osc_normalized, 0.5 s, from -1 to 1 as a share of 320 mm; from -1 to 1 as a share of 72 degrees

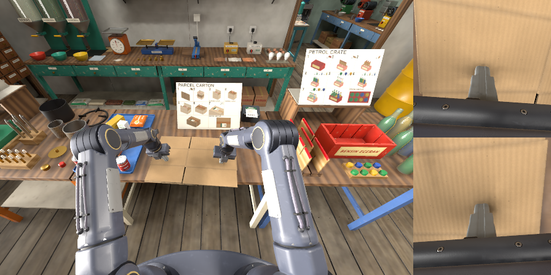R 615 -82 848, 19 9 -98, -5 -99 -10, 0. L 634 227 844, 17 -22 -96, -6 -98 21, 0. Base. Head 0 45. Camera 57 0 1594, 71 0 -71, 0 -100 0

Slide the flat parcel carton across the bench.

[-0.210, -0.004, 0.000, -0.005, 0.005, 0.038, 1.00, -0.258, -0.003, 0.000, 0.001, 0.003, 0.041, 1.00, 0.000, 0.000, 0.000, 0.000, 0.000]
